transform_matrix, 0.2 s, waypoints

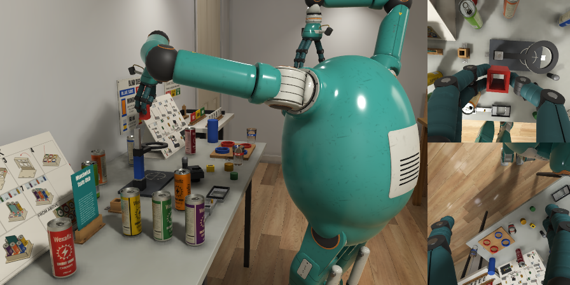R 243 -183 461, 0 0 -100, 0 100 0, 126, tips 0 -75 146, 12 74 147, -12 74 147. L 524 379 315, 20 16 -97, 58 -81 -1, 21, tips 0 19 144, 12 -19 146, -12 -19 146. Base. Camera -602 1010 523, 74 -62 -25, -64 -77 0
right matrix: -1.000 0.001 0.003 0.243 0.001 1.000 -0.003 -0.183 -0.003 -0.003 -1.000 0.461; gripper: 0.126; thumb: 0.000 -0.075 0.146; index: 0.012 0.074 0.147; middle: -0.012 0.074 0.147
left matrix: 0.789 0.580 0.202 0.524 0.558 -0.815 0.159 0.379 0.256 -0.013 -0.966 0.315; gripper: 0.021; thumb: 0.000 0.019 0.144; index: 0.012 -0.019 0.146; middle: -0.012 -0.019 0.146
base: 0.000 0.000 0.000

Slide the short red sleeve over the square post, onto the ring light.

right matrix: -1.000 0.001 0.003 0.243 0.001 1.000 -0.003 -0.183 -0.003 -0.003 -1.000 0.462
left matrix: 0.789 0.580 0.203 0.524 0.558 -0.814 0.161 0.379 0.259 -0.014 -0.966 0.315; gripper: 0.006; thumb: 0.000 -0.018 0.122; index: 0.012 0.013 0.130; middle: -0.012 0.012 0.131
